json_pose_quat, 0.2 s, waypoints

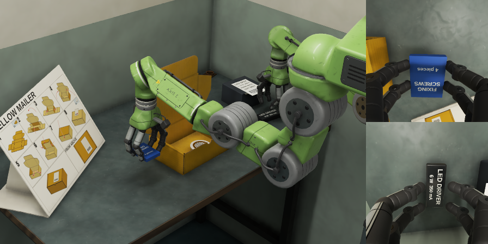R 581 -365 871, 0 0 -100, 99 -13 0, 33, tips 19 -10 147, 18 39 147, -18 38 147, -18 -11 147. L 594 232 920, 0 0 -100, -2 100 0, 49, tips 18 33 146, 18 -32 146, -18 -32 146, -18 33 146. Base. Camera -514 1202 1876, 61 -61 -50, -70 -72 3
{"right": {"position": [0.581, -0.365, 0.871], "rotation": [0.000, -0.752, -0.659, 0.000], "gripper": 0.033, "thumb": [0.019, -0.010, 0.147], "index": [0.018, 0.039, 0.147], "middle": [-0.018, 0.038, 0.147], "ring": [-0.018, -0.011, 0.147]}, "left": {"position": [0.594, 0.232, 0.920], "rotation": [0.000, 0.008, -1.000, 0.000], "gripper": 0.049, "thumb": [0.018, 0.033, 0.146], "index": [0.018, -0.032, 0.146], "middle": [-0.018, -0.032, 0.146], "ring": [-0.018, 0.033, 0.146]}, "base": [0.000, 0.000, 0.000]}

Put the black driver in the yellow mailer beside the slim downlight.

{"right": {"position": [0.581, -0.364, 0.871], "gripper": 0.028, "thumb": [0.019, -0.004, 0.147], "ring": [-0.018, -0.006, 0.147]}, "left": {"position": [0.594, 0.232, 0.921], "gripper": 0.034, "thumb": [0.018, 0.021, 0.144], "index": [0.018, -0.014, 0.143], "middle": [-0.018, -0.015, 0.143], "ring": [-0.018, 0.015, 0.143]}}
